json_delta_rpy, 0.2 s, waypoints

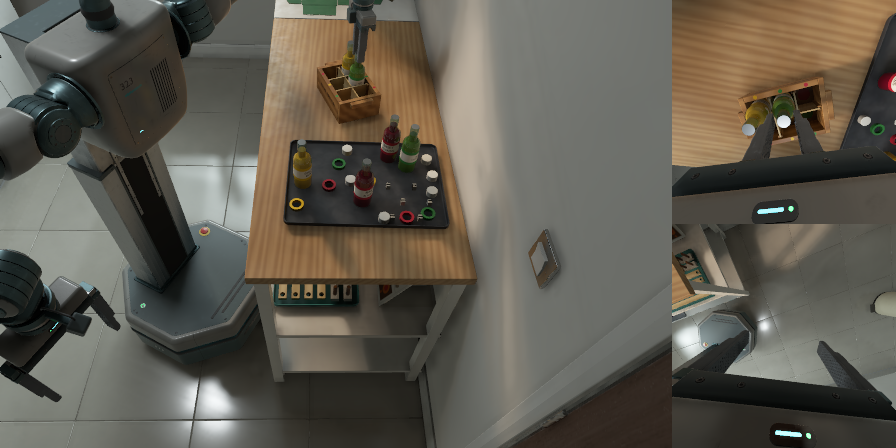R 414 -550 1151, 0 0 -100, 0 -100 0, 128. L 392 640 1039, 0 -1 -100, 68 -73 1, 36. Base. Camera 903 -629 1941, -24 54 -80, 89 45 4

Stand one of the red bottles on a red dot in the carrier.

{"right": {"position": {"x": -0.1, "y": -0.2, "z": 0.0}, "rotation": {"roll": 0.0, "pitch": -0.1, "yaw": 0.0}}, "left": {"position": {"x": 9.5, "y": -10.1, "z": 52.1}, "rotation": {"roll": 0.0, "pitch": 0.1, "yaw": 0.0}, "grip": 0.33}}
